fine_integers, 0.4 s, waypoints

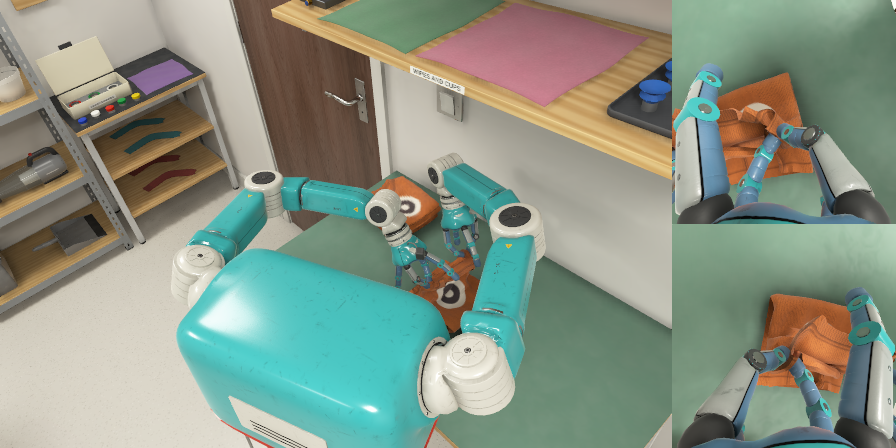R 500 -122 907, -27 -34 -90, -64 76 -10, 0, tips 0 -1 122, 76 0 122, 0 12 122, -75 0 122. L 370 -67 906, -18 -53 -83, -96 -7 26, 0, tips 0 -1 121, 76 0 122, 0 -12 122, -83 0 119. Base. Camera -388 -381 1895, 60 42 -68, 46 -88 -14
50020,-12154,90733,9149,-25847,3349,0,0,-95,12233,7591,0,12157,0,1196,12155,-7549,0,12177,37001,-6739,90567,19493,-16780,2956,0,0,-56,12126,7564,0,12174,0,-1226,12181,-8266,0,11905,0,0,0

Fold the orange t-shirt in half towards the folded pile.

50645,-10127,89233,9071,-25636,3636,0,0,2790,9569,7557,0,12172,0,-2676,8535,-7475,0,12179,37184,-4945,89067,19054,-16395,3149,0,0,-2665,9612,7572,0,12181,0,2603,8568,-8438,0,11776,-16,-2,5
